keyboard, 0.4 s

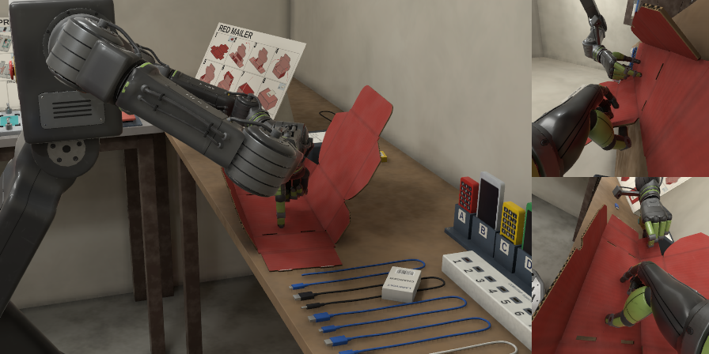R 29 655 1543, -1 100 1, 4 -1 100, 49, tips 15 2 124, 15 88 126, 6 44 72, -10 40 64, -21 39 58. L 63 625 1718, 67 66 -33, 4 41 91, 22, tips 16 -21 107, 17 -72 107, 6 -43 72, -10 -40 63, -21 -39 57. Base. Camera 1471, 0 35 94, 100 1 0

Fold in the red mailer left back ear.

R> z5 thumb 0 -1 0 index 0 1 1 L> a14 r16 s52 k7 e6 l2 z4 thumb 0 1 0 index 0 2 0 ring 0 0 1
